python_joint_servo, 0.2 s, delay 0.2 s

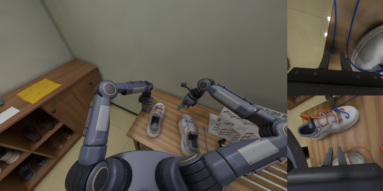R joints 66 53 86 101 -48 81 -23, 423 -247 985, -6 42 -91, 79 -53 -30, 13. L joints -10 72 25 65 -42 74 30, 516 -14 839, -19 7 -98, -29 -96 -1, 28. Torso joints 527. Base. Head 0 49. Camera 52 -2 1538, 66 0 -75, 0 -100 0
right.servo_j([1.154, 0.919, 1.499, 1.767, -0.838, 1.409, -0.410])
right.gripper.move(0.013)
left.servo_j([-0.175, 1.249, 0.430, 1.139, -0.737, 1.288, 0.528])
left.gripper.move(0.028)
torso.move(0.527)
base.move(0.000, 0.000, 0.000)
head.move(-0.001, 0.849)

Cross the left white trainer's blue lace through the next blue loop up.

right.servo_j([1.154, 0.919, 1.499, 1.766, -0.838, 1.409, -0.409])
left.servo_j([-0.154, 1.275, 0.417, 1.130, -0.737, 1.256, 0.533])
left.gripper.move(0.017)
head.move(0.001, 0.849)
